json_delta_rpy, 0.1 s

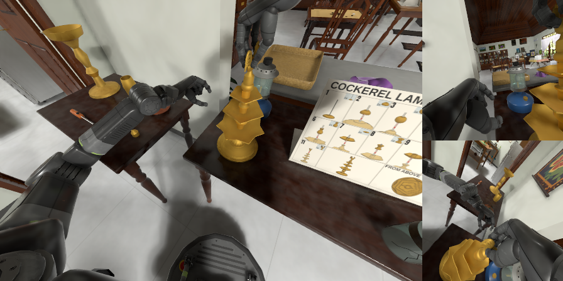R 542 7 350, 0 0 -100, 40 91 0, 6, tips 17 37 124, 25 55 125, 3 59 126, -12 58 121, -27 54 109. L 620 144 183, 34 -61 -71, -86 9 -50, 24, tips 15 -19 125, 15 -74 126, 6 -43 74, -10 -41 66, -21 -39 59. Base. Camera 169 19 499, 60 16 -78, 21 -98 -4

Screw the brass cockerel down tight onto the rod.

{"right": {"position": {"x": 0.3, "y": 0.8, "z": 0.1}, "rotation": {"roll": 0.0, "pitch": 0.0, "yaw": -4.9}, "grip": 0.00, "index": {"index_x": 0.3, "index_y": 0.1, "index_z": 0.9}}, "left": {"grip": 0.26}}
